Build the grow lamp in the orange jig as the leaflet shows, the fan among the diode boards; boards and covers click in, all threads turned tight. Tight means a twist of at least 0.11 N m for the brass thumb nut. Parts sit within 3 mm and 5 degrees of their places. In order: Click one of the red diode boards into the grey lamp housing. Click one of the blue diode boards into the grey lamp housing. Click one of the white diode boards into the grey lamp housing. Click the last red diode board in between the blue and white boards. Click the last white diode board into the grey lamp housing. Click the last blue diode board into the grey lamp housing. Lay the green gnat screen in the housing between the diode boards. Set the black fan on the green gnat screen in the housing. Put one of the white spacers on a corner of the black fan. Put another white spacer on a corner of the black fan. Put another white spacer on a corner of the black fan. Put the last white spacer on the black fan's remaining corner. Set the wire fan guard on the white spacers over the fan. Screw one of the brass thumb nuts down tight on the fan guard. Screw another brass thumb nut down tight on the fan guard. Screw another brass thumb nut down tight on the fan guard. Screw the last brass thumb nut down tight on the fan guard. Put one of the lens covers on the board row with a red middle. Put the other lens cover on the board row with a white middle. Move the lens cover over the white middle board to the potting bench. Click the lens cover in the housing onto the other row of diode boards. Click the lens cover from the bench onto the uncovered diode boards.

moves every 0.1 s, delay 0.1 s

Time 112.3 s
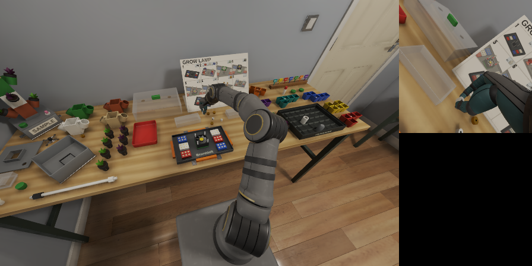C548 R506632414499600500455500589001t513529605i513548606m505537556e545570318

R490472461500481500500
R489486456500479500500m500501498
R488497454499478500500
R488500453499478500500
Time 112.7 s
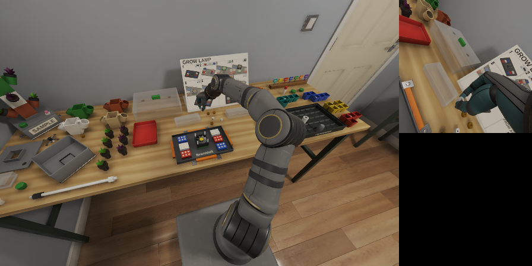C548 R502622400500600500436500577001t513529605i513548606m505537554e551564309

R488501453499478500500
R488501453499478500500
R489505454499478500500
R490510458499480500500e518502488
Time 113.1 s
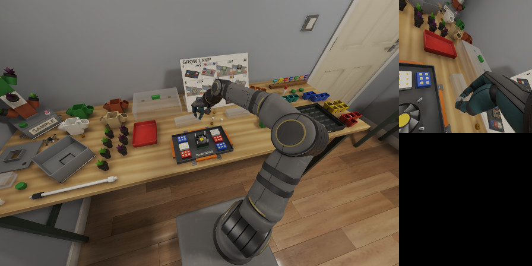C548 R497622383500600500417500556002t513529605i513548606m505538553e556561301

R492518469499485500500
R495523483
R498519493499496501500
R500511498
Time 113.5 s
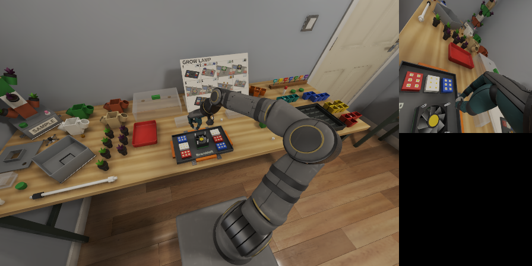C548 R495628373501600499409501542002t513529605i513548606m505538553e560563301

hold
R500501501500500500500
R500500501
hold
